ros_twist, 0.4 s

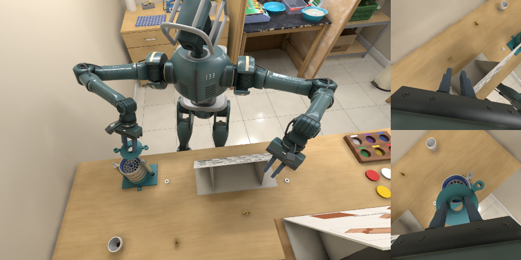R 424 -272 256, 41 -12 -90, -27 -96 1, 41. L 486 326 319, 39 -29 -87, -60 -80 0, 20. Base. Camera 775 129 983, -55 -13 -83, -16 99 -6

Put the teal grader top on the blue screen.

right_twist: {linear: {x: 0.047, y: -0.015, z: -0.017}, angular: {x: 0.00, y: 0.00, z: 0.00}}
right_gripper: {position: 0.031}
left_twist: {linear: {x: 0.000, y: 0.000, z: 0.000}, angular: {x: 0.00, y: 0.00, z: 0.00}}
left_gripper: {position: 0.020}
cmd_vel: {linear: {x: 0.000, y: 0.000}, angular: {z: 0.000}}
